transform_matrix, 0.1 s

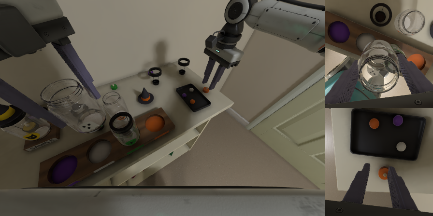R 540 -213 983, 0 0 -100, 91 41 0, 37. L 290 181 1130, 1 0 -100, 88 -48 1, 75. Base. Head 0 52. Camera 145 0 1308, 61 0 -79, 0 -100 0
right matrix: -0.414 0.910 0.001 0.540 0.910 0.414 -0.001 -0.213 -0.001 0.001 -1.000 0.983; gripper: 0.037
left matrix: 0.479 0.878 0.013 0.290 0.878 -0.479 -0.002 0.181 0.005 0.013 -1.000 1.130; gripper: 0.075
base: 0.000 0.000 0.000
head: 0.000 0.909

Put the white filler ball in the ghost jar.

right matrix: -0.414 0.910 0.001 0.540 0.910 0.414 -0.001 -0.213 -0.002 0.001 -1.000 0.983
left matrix: 0.568 0.823 0.004 0.278 0.823 -0.568 -0.003 0.181 0.000 0.005 -1.000 1.131; gripper: 0.065
head: -0.002 0.907
